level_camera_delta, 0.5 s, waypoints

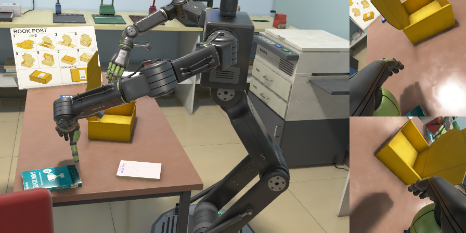R -213 648 1840, -24 97 3, -7 2 -100, 96, tips 15 -10 123, 21 105 124, 4 105 125, -12 105 121, -28 103 103. L -278 694 1232, 8 100 4, 25 2 -97, 96, tips 15 26 115, 21 -119 116, 4 -120 117, -13 -121 113, -28 -116 93. Base. Camera 762, 3 40 91, 100 -8 0

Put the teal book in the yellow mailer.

R487503540499491481478t500514501i500486501m500485501r500484500l500494504 L493502491500500500500t500500500i500500500m500500500r500500500l500499499 B500500500
